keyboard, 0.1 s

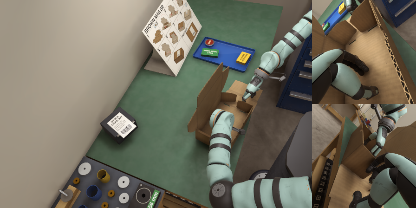R 289 966 678, -21 96 -18, -74 -28 -62, 28, tips 13 11 90, 13 67 91, 5 37 62. L 160 979 547, -2 99 -12, -21 -12 -97, 34, tips 13 -15 105, 18 -61 105, 4 -63 105. Base. Camera 996, -11 81 58, 99 13 0

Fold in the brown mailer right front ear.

R> a8 r2 s11 k1 q1 l3 index -1 1 1 L> z8
